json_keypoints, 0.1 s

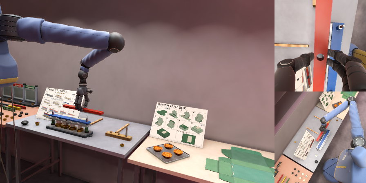R 515 -440 989, 1 0 -100, -98 18 -1, 32, tips 0 -27 176, 15 27 178, -15 27 178. Base. Camera -900 -1172 1419, 96 20 -17, 22 -97 7
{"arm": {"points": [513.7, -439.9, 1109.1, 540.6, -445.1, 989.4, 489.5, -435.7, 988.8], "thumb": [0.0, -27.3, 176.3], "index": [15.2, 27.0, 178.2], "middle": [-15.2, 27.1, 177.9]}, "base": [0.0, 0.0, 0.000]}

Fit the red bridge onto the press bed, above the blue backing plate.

{"arm": {"points": [487.4, -399.1, 1128.4, 505.9, -402.3, 1008.4, 469.3, -395.9, 1008.3], "thumb": [0.0, -4.8, 167.6], "index": [15.2, 7.8, 172.0], "middle": [-15.2, 7.8, 171.9]}}
